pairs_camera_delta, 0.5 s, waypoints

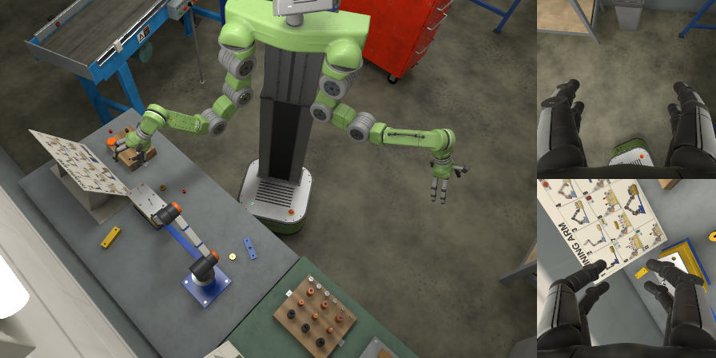R -572 -80 1445, -64 59 50, 74 26 62, 55, tips 19 -35 147, 18 35 146, -18 35 147, -18 -35 147. L 718 31 1457, 39 68 62, -61 69 -38, 126, tips 18 74 147, 18 -74 147, -18 -74 147, -18 74 147. Base. Camera 1505, 4 -51 -86

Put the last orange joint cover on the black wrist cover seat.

R: position x=-84 y=-62 z=+95 rotation rx=-20.0 ry=+23.4 rz=+26.2 grip=+1 thumb thumb_x=+0 thumb_y=+0 thumb_z=+0 index index_x=+0 index_y=+0 index_z=+0 middle middle_x=+0 middle_y=+0 middle_z=+0 ring ring_x=+0 ring_y=+0 ring_z=+0 | L: position x=+0 y=+0 z=+0 index index_x=+0 index_y=+0 index_z=+0 middle middle_x=+0 middle_y=+0 middle_z=+0
